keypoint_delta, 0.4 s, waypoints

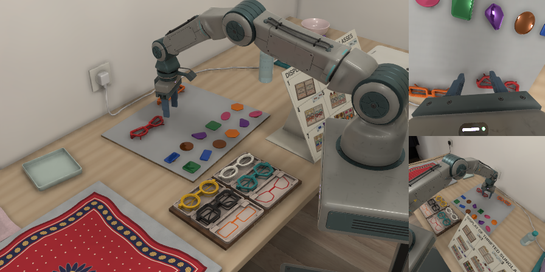R -134 873 1352, 0 100 -1, -34 -1 -94, 58. Base. Camera 1719, -1 59 81, 100 2 0

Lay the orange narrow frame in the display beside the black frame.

R500500500500500499500500499 B515500477
